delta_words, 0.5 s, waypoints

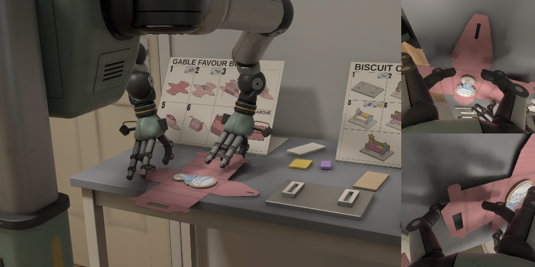R 65 482 1377, -27 95 -13, -47 -25 -84, 48, tips 0 -34 129, 23 103 129, 0 32 131, -23 99 133. L -130 471 1339, 18 98 -11, 50 0 87, 44, tips 0 32 129, 23 -101 130, 0 -29 130, -23 -102 129. Base. Camera 1261, -1 27 96, 100 4 0

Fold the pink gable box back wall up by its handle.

R right 0 open 1t500500500i500500500m500500500r500504496 L down 32 away 5 cw 2 open 1t500499500i500498498m500500500r500500500 B500500500
